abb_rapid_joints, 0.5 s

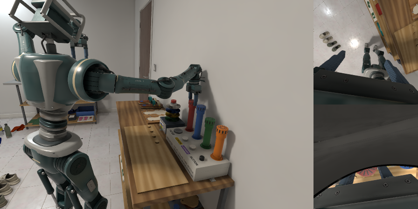R joints 77 53 -52 49 63 -102 37, 544 -544 276, 5 -5 -100, -73 -68 0, 55. L joints -24 135 58 105 135 -99 50, 353 221 504, 0 0 -100, 0 -100 0, 110. Torso joints 491. Base. Camera -439 -755 583, 86 40 -32, 44 -90 5
T_ROB_R: MoveAbsJ [77.5,52.6,-52.3,48.6,62.8,-101.7,36.8], vmax, fine, tool0;
T_ROB_R: g_MoveTo 54.7;
T_ROB_L: MoveAbsJ [-24.2,134.6,58.0,104.9,135.5,-99.0,50.2], vmax, fine, tool0;
T_ROB_L: g_MoveTo 110.0;
Set_torso [490.7];
Set_base [0.0,0.0,0.0];

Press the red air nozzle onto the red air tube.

T_ROB_R: MoveAbsJ [78.1,52.4,-52.4,48.2,62.7,-102.2,36.5], vmax, fine, tool0;
T_ROB_R: g_MoveTo 76.2;
T_ROB_L: MoveAbsJ [-24.3,134.5,58.0,105.0,135.4,-98.9,50.2], vmax, fine, tool0;
